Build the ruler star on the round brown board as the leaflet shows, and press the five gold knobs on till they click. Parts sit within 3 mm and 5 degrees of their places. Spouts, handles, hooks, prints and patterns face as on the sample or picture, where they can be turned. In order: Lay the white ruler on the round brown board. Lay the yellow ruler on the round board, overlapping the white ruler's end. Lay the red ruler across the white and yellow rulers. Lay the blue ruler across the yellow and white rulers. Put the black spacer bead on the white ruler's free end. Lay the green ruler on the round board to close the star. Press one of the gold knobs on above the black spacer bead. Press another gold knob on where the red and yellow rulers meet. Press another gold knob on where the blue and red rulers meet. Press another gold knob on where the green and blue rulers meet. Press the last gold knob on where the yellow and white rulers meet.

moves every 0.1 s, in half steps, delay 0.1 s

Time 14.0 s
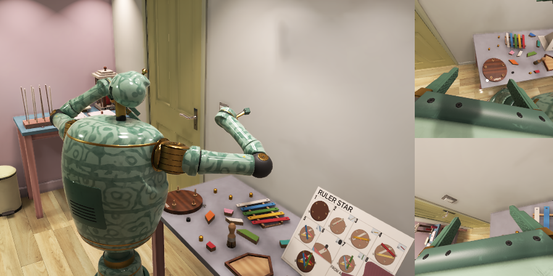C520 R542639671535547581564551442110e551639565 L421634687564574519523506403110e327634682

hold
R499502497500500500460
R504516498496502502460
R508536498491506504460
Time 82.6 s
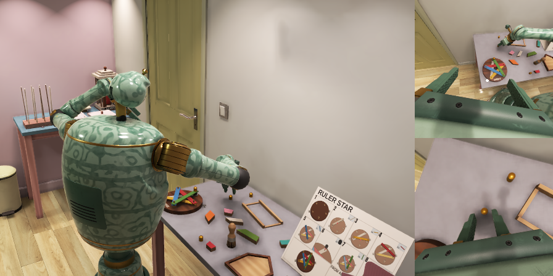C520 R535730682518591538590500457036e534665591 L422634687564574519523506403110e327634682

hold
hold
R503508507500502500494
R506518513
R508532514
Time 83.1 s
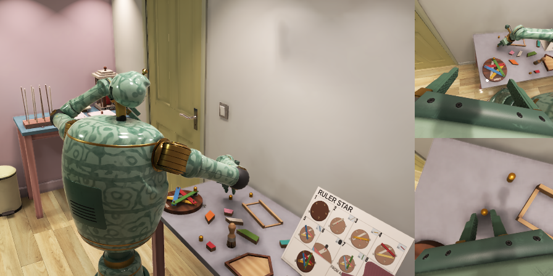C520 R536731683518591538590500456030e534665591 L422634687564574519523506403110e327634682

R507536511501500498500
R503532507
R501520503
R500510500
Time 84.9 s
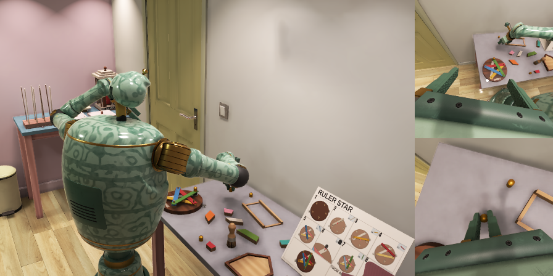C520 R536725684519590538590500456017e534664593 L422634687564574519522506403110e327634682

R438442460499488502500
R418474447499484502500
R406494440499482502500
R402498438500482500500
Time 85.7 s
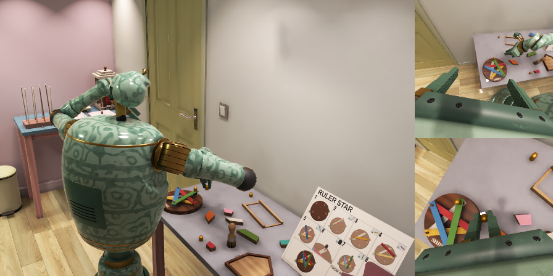C520 R503714664510590541597500477017e540662583 L421634687564574519522506403110e327634682

R424520451499486502500
R445536467500490500500
R471538482500494500500
R488528493
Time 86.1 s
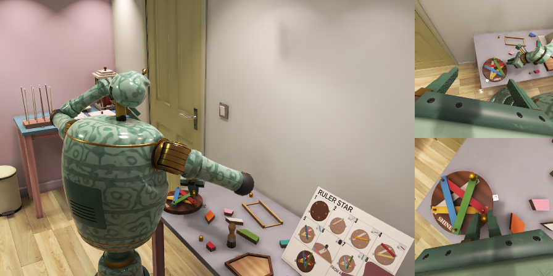C520 R489720655507590542599500485017e538667582 L421634687564574519522506403110e327634682

R497516498
hold
hold
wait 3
R503502507
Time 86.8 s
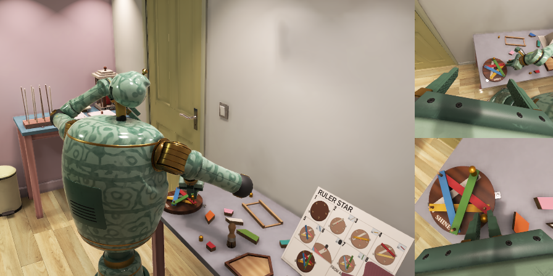C520 R488723654506591542599500486017e537669581 L421634687564574519522506403110e327634682

R505504515
R505506522
R505508522
R504514517
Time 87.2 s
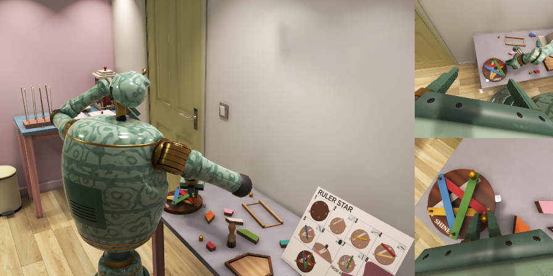C520 R489724658506591542599500486017e536669583 L421634687564574519523506403110e327634682

R502520508
R501524503
R500524500
R502522501
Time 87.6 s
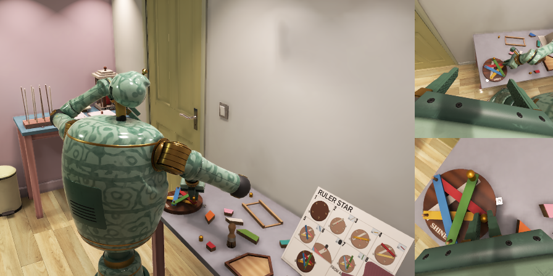C520 R489728660506591542599500486017e535670583 L421634687564574519523506403110e327634682

R501518503
R502518504
hold
hold
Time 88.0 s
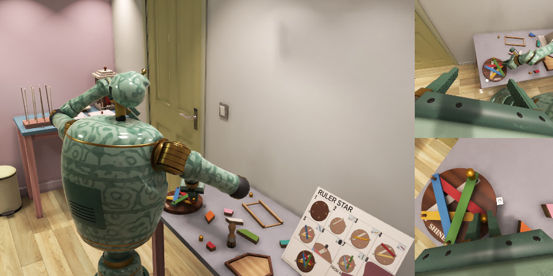C520 R489729660506590543599500486017e534671583 L421634686564574519522506403110e327634682

hold
R502510501
R503504499
R503500499
R501496498
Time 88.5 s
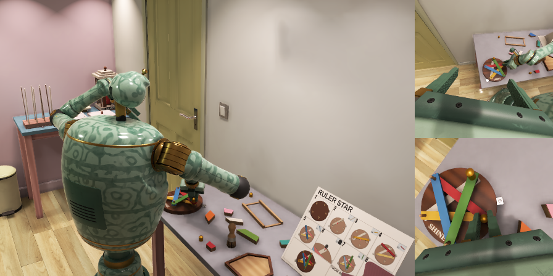C520 R489729660506590542599500486017e534671583 L421634687564574519523506403110e327634682

hold
hold
hold
R501494498500500500511
hold
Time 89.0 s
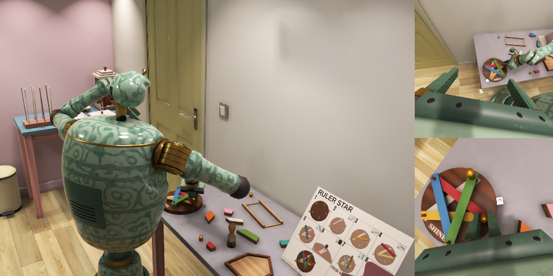C520 R489729660506591542599500486017e534671583 L421634687564574519523506403110e327634682

R501498498
hold
R500492500
R498478499
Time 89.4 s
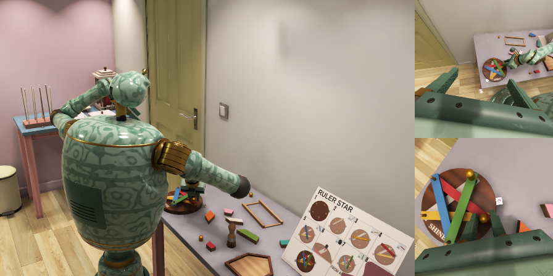C520 R490729660506591542599500486028e534671583 L422634687564574519522506403110e327634682

R507458493500502500500
R522438483500506500500
R543438468500514500509
R566454449498520499500
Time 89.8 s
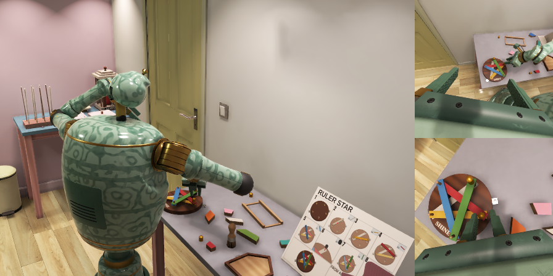C520 R492719657507590542599500483028e537667582 L421634687564574519522506403110e327634682

R582478435498524499500
R588492432500526500500
R588498430500528500500
R587500427500528500500
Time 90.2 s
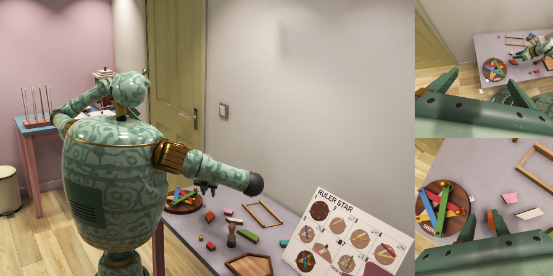C520 R509714644514590540594500466037e545660568 L422634687564574519522506403110e327634682

R583502422498528499500
R581500421498528499500
R578500419500528500500
R575500417500528500500
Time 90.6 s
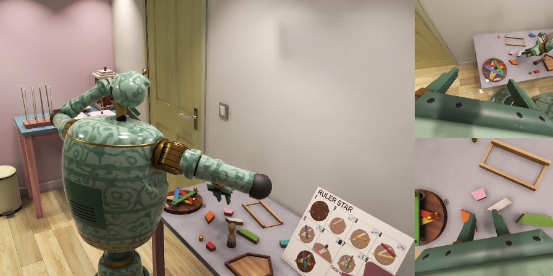C520 R527714628522590536585500447037e549652548 L422634687564574519522506403110e327634682

R569500414497528501500
R569500411497528501500
R567500410500528500500
R565500406500530500500
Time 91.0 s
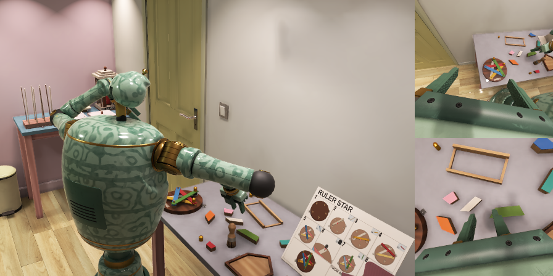C520 R542714610529591531573500431037e547641530 L422634687564574519522506403110e327634682

R561500404500530500500
R559500405498528499500
R555500402498528499500
R553500401500528500500
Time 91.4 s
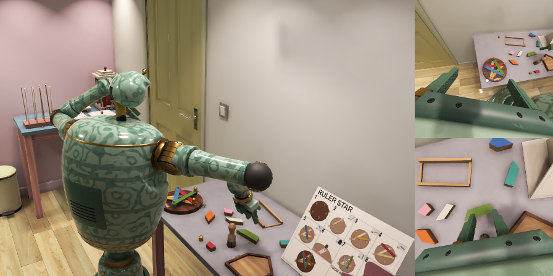C520 R555714590535591524557500418037e542627517 L421634687564574519522506403110e327634682

R551500398500528500500e463452456
R547500397500528500500
R542500397500528500500
R537500394497528501500
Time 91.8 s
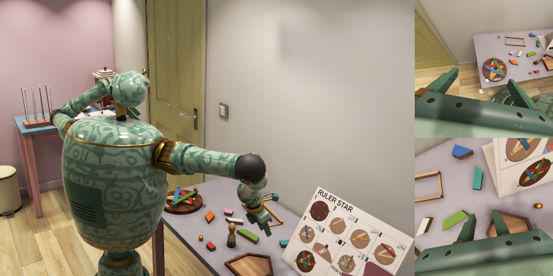C520 R565714568539591517539501408037e534617507 L422634687564574519522506403110e327634682

R535500393497528501500
R531500392500528500500e466472475
R530510394500526500500e473484479
R527526399500524500500e485500486
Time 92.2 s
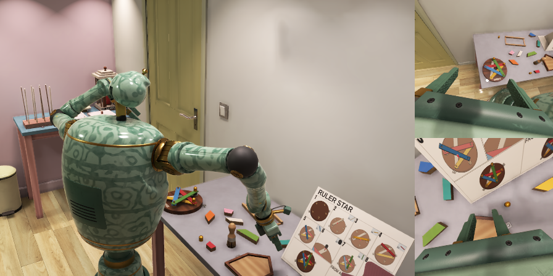C520 R572715545541591509519501402037e528609502 L422634687564574519522506403110e327634682

R521546419498520499500e501522494
R513560452498512499500e513542498
R505558480500506500500
R501542494
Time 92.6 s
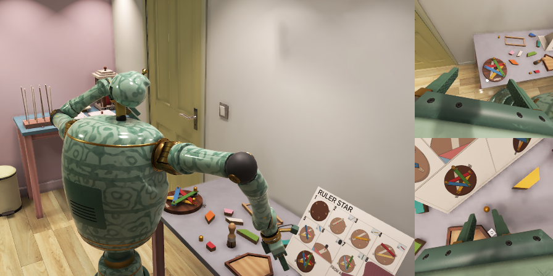C520 R576725531542591503508500400037e527612500 L421634687564574519522506403110e327634682

R500524500
hold
hold
hold
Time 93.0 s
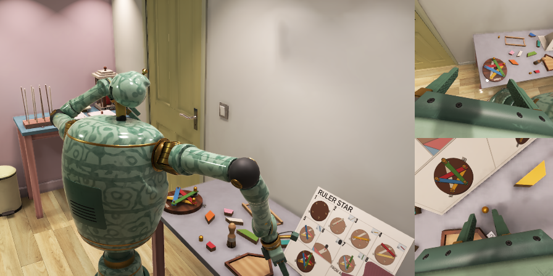C520 R576729531542591503507500400037e529617501 L421634687564574519523506403110e327634682

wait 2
R508510498498500499494
R517520496
R521530496499500502500
R518536497
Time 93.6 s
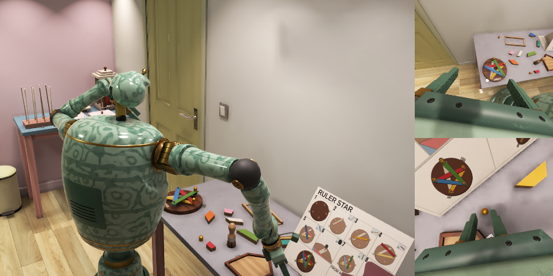C520 R577732530542591503507500400031e531619502 L421634687564574519522506403110e327634682

R510532499
R503522499
R500510500
R500502500
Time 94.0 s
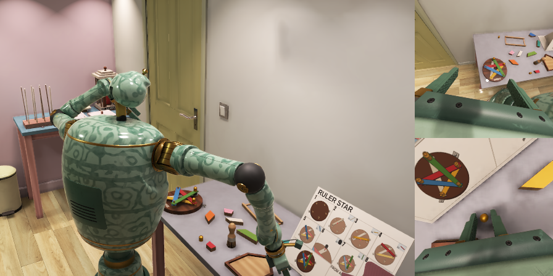C520 R580738530541591502507500400031e534623506 L422634687564574519522506403110e327634682

hold
R500498500500500500470
hold
hold
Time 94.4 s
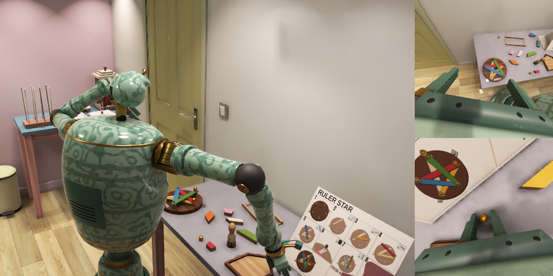C520 R580738530542591503507500400017e534624506 L422634687564574519523506403110e327634682

R498500499
hold
hold
R500500500
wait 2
R500486500
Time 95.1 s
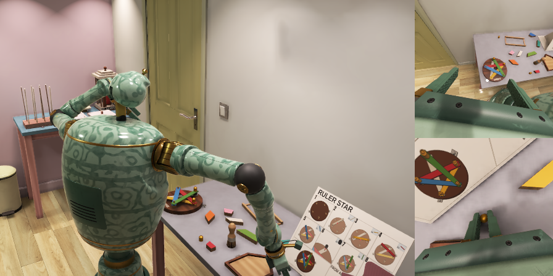C520 R580738530542591502507500400017e534624506 L421634687564574519523506403110e327634682

R500466500
R499436502
R498416508500498500500e469440478
R489410529500492500500e467440482
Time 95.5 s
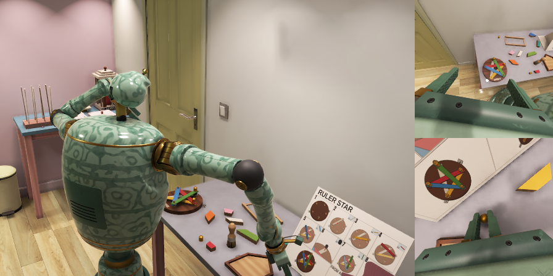C520 R580732530542591502507499400017e532618504 L422634687564574519523506403110e327634682

R480418556500486500500
R469444582500480500500
R463472599500476500500
R460492607502474501500
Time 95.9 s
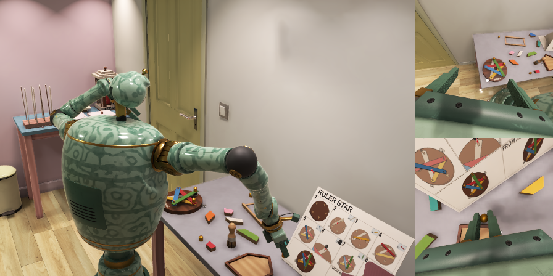C520 R576715541541591506516499401017e527608502 L421634687564574519523506403110e327634682

R459498609503474499500
R457500608501474498500
R456498607500474500500e532548524
R452498604502474501500
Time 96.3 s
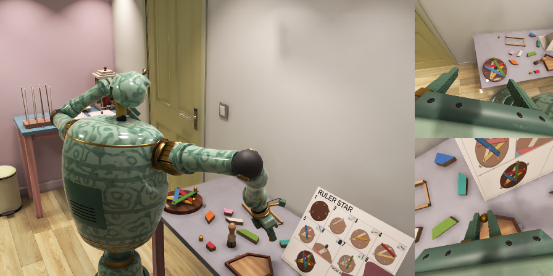C520 R568714563540591514534499406017e533613506 L422634687564574519523506403110e327634682

R451498603502474501500
R446500603500474500500
R444500602500474500500
R442498598503472499500
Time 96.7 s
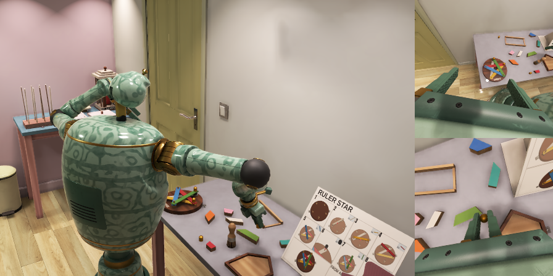C520 R557714585536591521551499414017e540624514 L421634687564574519523506403110e327634682

R440498597503472499500
R437498595500474500500
R437500595500474500500
R434500596502474501500
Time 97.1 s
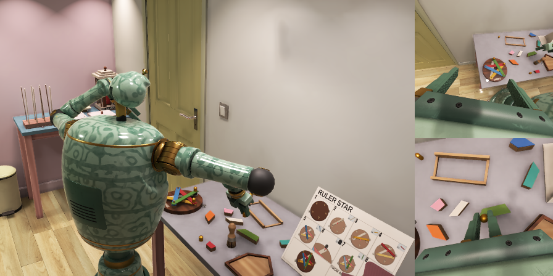C520 R545714606532591527567499425017e546638526 L421634687564574519523506403110e327634682

R433498595502474501500e512554587
R430498591500474500500
R431498589501472498500
R427498589502472501500
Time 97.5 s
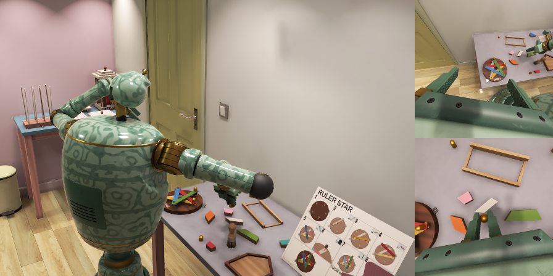C520 R531714626526591533580500439017e549650545 L422634687564574519523506403110e327634682

R426498586502474501500
R424498585502474501500
R423500584500474500500
R421498583500474500500
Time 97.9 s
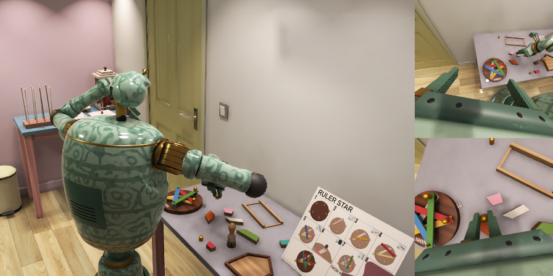C520 R516714645518591538590500456017e546659565 L422634687564574519523506403110e327634682

R418498581503474499500
R415498577502474501500
R415498574502474501500
R413498573502474501500
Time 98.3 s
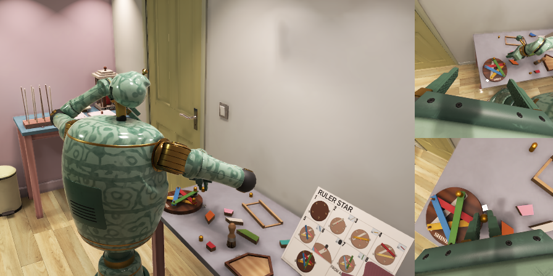C520 R498714662511591540597500474017e538663584 L421634687564574519523506403110e327634682

R411498572502474501500
R412500570502474501500
R413504569502476501500
R427516558502480501500
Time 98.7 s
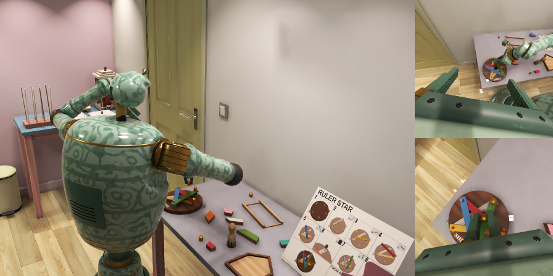C520 R480714678503591542600500493017e527665601 L421634687564574519523506403110e327634682

R442528544502484501500
R469532523
R491528506
R501518498500500500500
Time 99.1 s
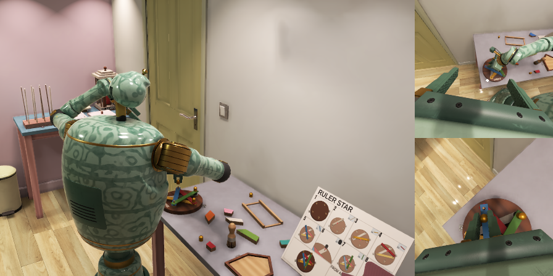C520 R468719688498591542600500504017e516667610 L421634687564574519523506403110e327634682

hold
hold
hold
hold
hold
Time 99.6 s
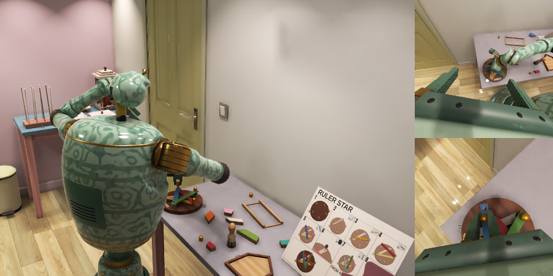C520 R468722687498591542600500504017e515668609 L421634687564574519523506403110e327634682

hold
R500502507
R501504517
R500506523
R498508522
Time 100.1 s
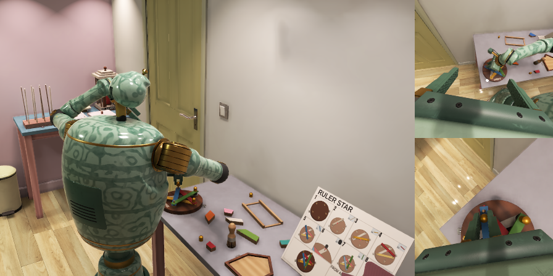C520 R468722690498591541600500504017e514668610 L421634687564574519523506403110e327634682

R499512516
R499518509
R499524502
R500524500
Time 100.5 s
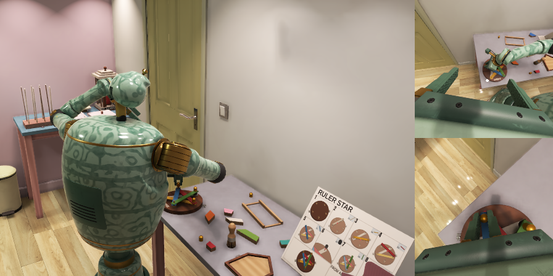C520 R468726693498591542600500504017e512669612 L421634687564574519523506403110e327634682

R502522501
R501518503
R502518504
R502518504500500500500
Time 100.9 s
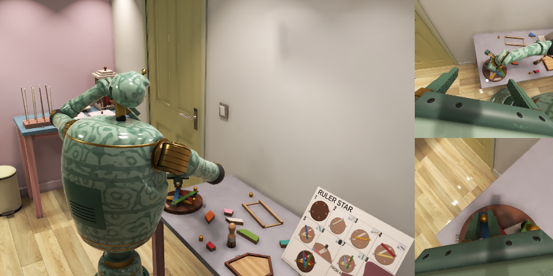C520 R468728693498591542600500504017e510670612 L421633686564574519522506403110e327634682

hold
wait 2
R502510501
R503506499
R503500499
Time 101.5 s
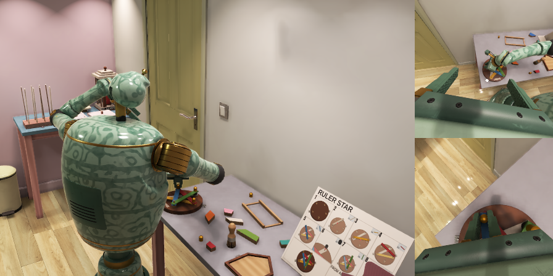C520 R467728693498590543600500505017e510670611 L421634686564574519523506403110e327634682

R503496499
hold
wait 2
R503494499500500500511
hold
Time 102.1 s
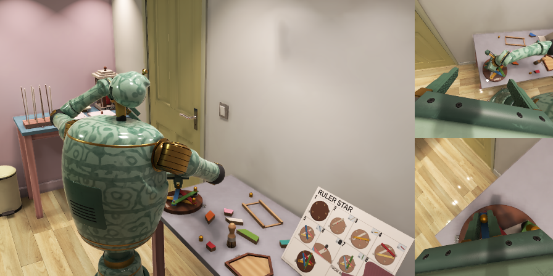C520 R468728693498591542600500505017e511670612 L421634687564574519523506403110e327634682

R501496498
hold
R498492499
R498476499
